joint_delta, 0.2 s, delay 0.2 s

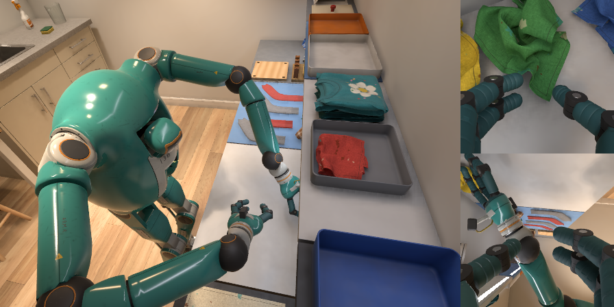R joints 58 73 -60 100 -43 47 7, 458 -144 223, 7 84 -53, -99 -1 -14, 32, tips 0 -25 146, 12 24 146, -12 23 146. L joints 94 20 -120 66 -138 21 -3, 631 -19 49, 60 -31 -74, -50 -87 -3, 30, tips 0 24 145, 12 -22 147, -12 -23 146. Torso joints 485. Base. Camera 526 -557 877, -20 67 -71, 97 22 -7

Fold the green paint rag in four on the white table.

R500500500500500500500501t500500499i500500500m500500500 L471419502398541573497501t500500500i500500500m500500500
